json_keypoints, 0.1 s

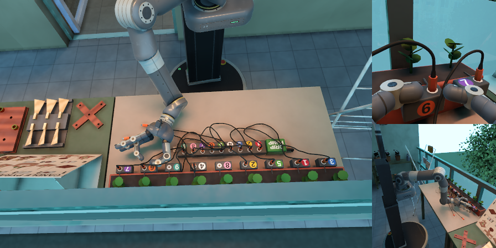R 676 -357 102, 84 -53 -5, -53 -85 3, 24, tips 0 -26 158, 30 120 161, 0 22 160, -30 125 157. Base. Camera 959 -177 1009, -42 0 -91, 14 99 -7
{"arm": {"points": [574.6, -293.1, 108.1, 687.7, -338.4, 101.5, 664.1, -375.9, 102.9], "thumb": [0.0, -25.7, 157.7], "index": [30.3, 120.4, 160.8], "middle": [0.0, 21.9, 159.9], "ring": [-30.3, 125.1, 156.5]}, "base": [0.0, 0.0, 0.000]}

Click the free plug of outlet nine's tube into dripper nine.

{"arm": {"points": [558.1, -292.2, 119.8, 671.5, -334.5, 105.5, 650.5, -371.3, 111.8], "thumb": [0.0, -24.9, 157.5], "index": [30.3, 124.0, 157.3], "middle": [0.0, 22.5, 160.1], "ring": [-30.3, 125.1, 156.6]}}
